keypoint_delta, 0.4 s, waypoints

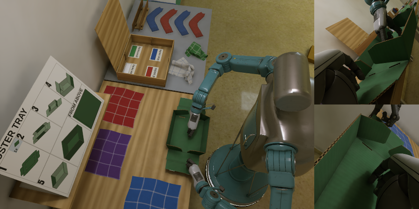R 200 1248 584, -1 100 0, -39 0 -92, 39, tips 15 10 114, 15 83 115, 6 44 75. L 170 1223 350, -20 88 43, 37 47 -80, 26, tips 16 -19 106, 16 -75 108, 6 -44 74. Base. Camera 1256, 0 85 52, 100 0 0

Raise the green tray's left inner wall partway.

R501509501500501495503501504t501502501i500502501m500500500 L496487507504501499510507493t500499500i500499500m500500500 B500500500
